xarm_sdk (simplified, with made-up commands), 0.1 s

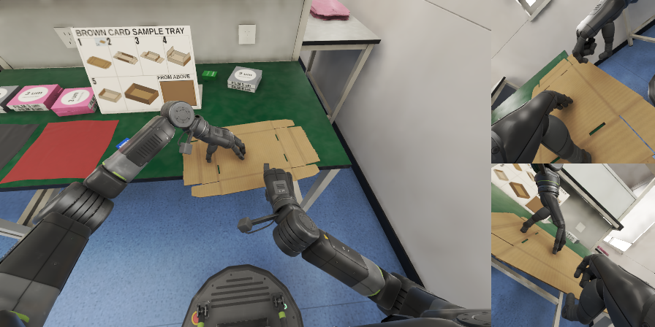R 421 -111 22, 47 0 -88, 88 0 47, 19, tips 17 23 106, 17 71 108, 6 44 74, -10 40 66, -21 39 60. L 537 15 16, 0 -3 -100, -4 100 -3, 96, tips 15 10 123, 21 -106 124, 3 -107 125, -13 -107 122, -28 -104 102. Base. Head -6 46. Camera 148 -9 529, 57 -7 -82, -10 -99 2
right.set_servo_cartesian([420.7, -111.1, 22.3, 151.7, 0.2, 89.9])
right.set_gripper_position(167)
right.move_thumb(17.1, 23.3, 106.5)
right.move_index(17.2, 70.8, 107.9)
right.move_middle(6.2, 43.6, 74.2)
right.move_ring(-9.9, 40.1, 66.4)
right.move_little(-20.8, 39.1, 59.5)
left.set_servo_cartesian([536.8, 15.4, 16.0, -178.0, -0.2, -177.7])
left.set_gripper_position(850)
left.move_thumb(14.9, 9.7, 122.8)
left.move_index(21.1, -105.7, 124.2)
left.move_middle(3.4, -106.8, 125.3)
left.move_ring(-12.6, -106.9, 121.6)
left.move_little(-28.1, -104.4, 102.2)
base.move(0.0, 0.0, 0.0)
head.move(-5.8, 45.9)

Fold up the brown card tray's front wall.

right.set_servo_cartesian([418.0, -110.4, 20.9, 151.7, 0.3, 89.9])
right.set_gripper_position(169)
right.move_index(17.2, 71.0, 107.9)
right.move_middle(6.2, 43.5, 74.7)
right.move_ring(-9.8, 40.2, 66.8)
right.move_little(-20.3, 39.1, 59.7)
left.set_servo_cartesian([536.7, 16.6, 14.8, -177.8, -0.2, -177.7])
left.move_thumb(15.9, 8.3, 122.7)
left.move_middle(3.5, -106.7, 125.3)
left.move_ring(-12.5, -106.9, 121.5)
base.move(-0.1, 0.0, 0.0)
head.move(-5.9, 45.9)
